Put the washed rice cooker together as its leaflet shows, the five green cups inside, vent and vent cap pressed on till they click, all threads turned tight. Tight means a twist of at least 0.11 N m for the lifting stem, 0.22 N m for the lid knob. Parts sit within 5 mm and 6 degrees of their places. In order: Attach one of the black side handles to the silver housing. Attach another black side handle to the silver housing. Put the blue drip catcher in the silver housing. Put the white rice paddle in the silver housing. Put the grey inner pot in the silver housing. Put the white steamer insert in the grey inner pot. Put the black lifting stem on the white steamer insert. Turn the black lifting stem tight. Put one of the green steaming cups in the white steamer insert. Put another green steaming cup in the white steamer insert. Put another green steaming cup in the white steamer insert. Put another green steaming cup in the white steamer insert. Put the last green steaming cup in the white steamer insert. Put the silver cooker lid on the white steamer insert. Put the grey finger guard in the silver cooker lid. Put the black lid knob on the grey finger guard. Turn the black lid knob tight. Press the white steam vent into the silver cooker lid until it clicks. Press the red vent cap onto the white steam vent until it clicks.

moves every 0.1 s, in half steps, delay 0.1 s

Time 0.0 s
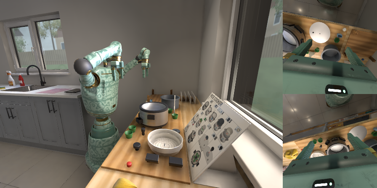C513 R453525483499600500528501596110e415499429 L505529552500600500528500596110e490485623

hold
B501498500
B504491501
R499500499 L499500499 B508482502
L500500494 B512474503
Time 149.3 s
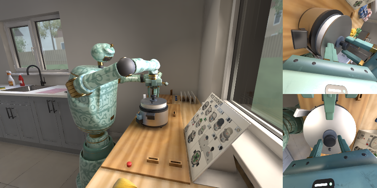C513 R517558469500600499599500512050e478500408 L520561484484570430484428432000e498536587

R501500499500384500500
R500500500499400501476
R500500500500480500500
R500502500500566500500
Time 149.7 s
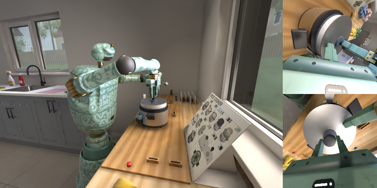C513 R517558468500600499566501575038e477498409 L520561484484570430484428432000e498536587

R501502501500608500500e506514497
R501502501501618499500
R501504501501618499500
R501504501501618499500
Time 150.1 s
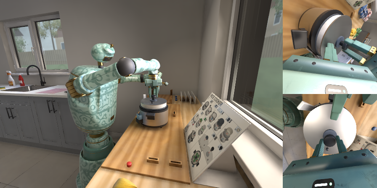C513 R516558468500600498600500497038e478501408 L520561484484570430484428432000e498536587

R501504501501618499500
R501504501501618499500
R503504500501618499500
R503504500500618497500
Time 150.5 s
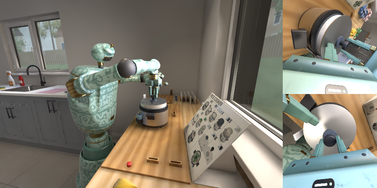C513 R516558468499600499562499422038e479503408 L520561484484570430484428432000e498536587

R503504500500618497500e505522494
R503504500500618497500
R503504500500618497500
R503504500500618497500
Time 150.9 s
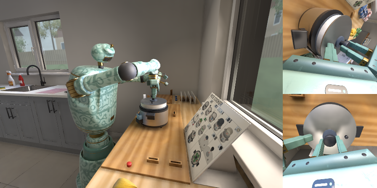C513 R516558468499600499491499400038e480506407 L520561484484570430484428432000e498536587

R503504500499618499500
R503504500500618500500
R503504500500618500500
R503504500500618500500e506526500
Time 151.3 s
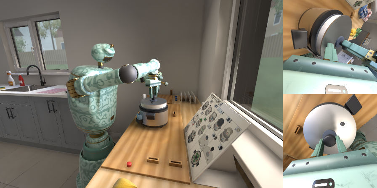C513 R516558469500600499413499452038e480509407 L520561484484570430484428432000e498536587

R503504500501618499500
R503502500501618499500
R503502500501618499500
R503504500501618499500
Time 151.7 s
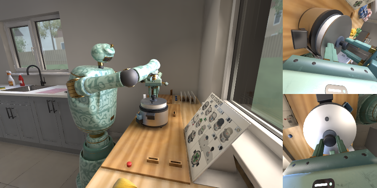C513 R516558469500600499403500525038e481513407 L520561484484570430484428432000e498536587

R503502500500618497500
R503502500500610497500e504532504
R503502500500570497500
hold
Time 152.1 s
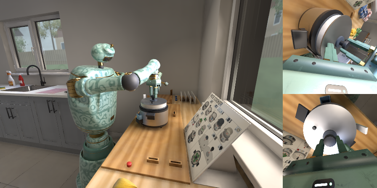C513 R517558469500600499451501587038e482518408 L520561484484570430484428432000e498536587

R501502501499504499500
hold
R500502500500492500512
R500502500499452499500
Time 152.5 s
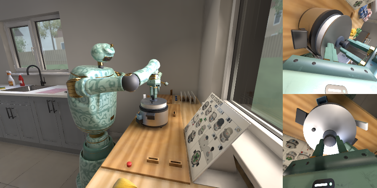C513 R517558469500600499453501588050e482519408 L520561484484570430484428432000e498536587

R501500499499408499500
R501496499500386500500
R500496500500384500500
R500498500500384500500
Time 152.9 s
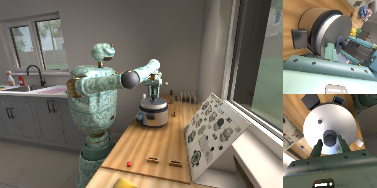C513 R517558469500600499409501542050e482516407 L520561484484570430484428432000e498536587

R500500500499384501500
R501500499500384500500
R501500501500384500500
R500498500500384500500e497486500
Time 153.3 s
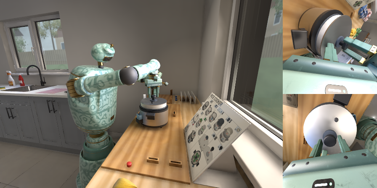C513 R517558468500600499414500449050e480509407 L520561484484570430484428432000e498536587

R500500500500384500500
R501500499500382500500
R500500500500382500500
R500498500500384500500
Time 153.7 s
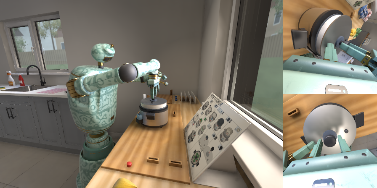C513 R517558468500600499474499404050e480507407 L520561484484570430484428432000e498536587

R500500500500384500500
R500500500500384500500
R500500500500384500500
R500500500500384500500
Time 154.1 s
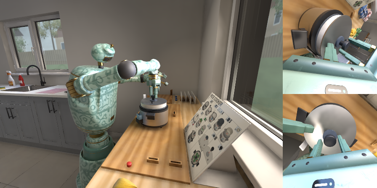C513 R517558468500600499556499417050e479504407 L520561484484570430484428432000e498536587

R501500501500384500500
R501500499500384500500
R501500499500382500500
R500498500499382501500
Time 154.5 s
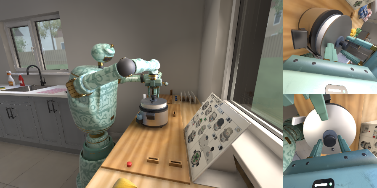C513 R517558468500600499599500490050e478501408 L520561484484570430484428432000e498536587

R500500500499384501500
R500500500500384500500
R501500499500392500482
R501500499500432500500
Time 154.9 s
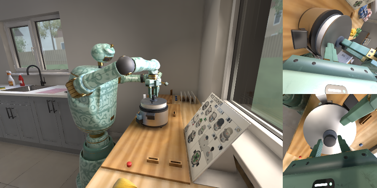C513 R517558468500600499572501569050e477499409 L520561484484570430484428432000e498536587

hold
hold
R500500500500508500500
R501502501500548500500e504510498
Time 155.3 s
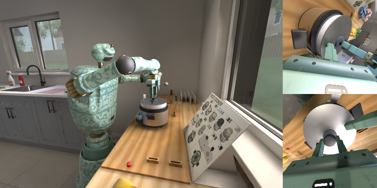C513 R517558468500600499559501581038e477498409 L520561484484570430484428432000e498536587

R501502501500592500490
R501504501501614499500
R501506501501618499500
R501506501501618499500
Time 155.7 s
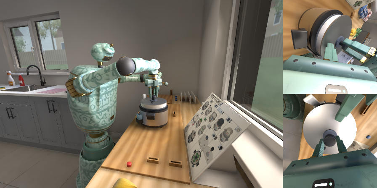C513 R517558468500600498598500519038e478500408 L520561484484570430484428432000e498536587

R501506501501618499500
R501506501501618499500
R501506501501618499500e505520494
R501506501501616499500
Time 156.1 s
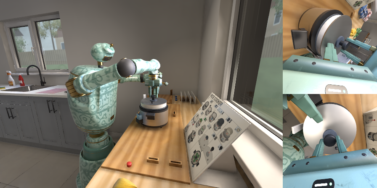C513 R516558468500600499578500437038e479502408 L520561484484570430484428432000e498536587

R501506501500618497500
R501506501500618497500
R503506500500618500500
R503506500500618500500e507522501
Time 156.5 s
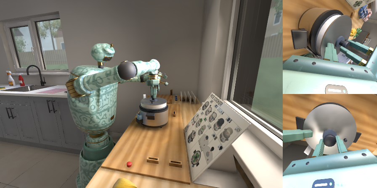C513 R516558468500600499513499401038e479505407 L520561484484570430484428432000e498536587

R503506500500618500500
R503506500500618500500
R503506500500618500500
R503506500500618500500
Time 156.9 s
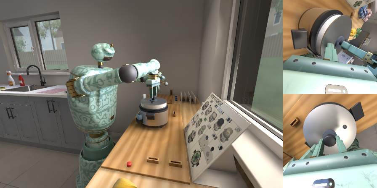C513 R516558469500600499433499426038e480508407 L520561484484570430484428432000e498536587

R503506500500618500500
R503506500501618499500e506530497
R501506499501618499500
R501506499500620500500
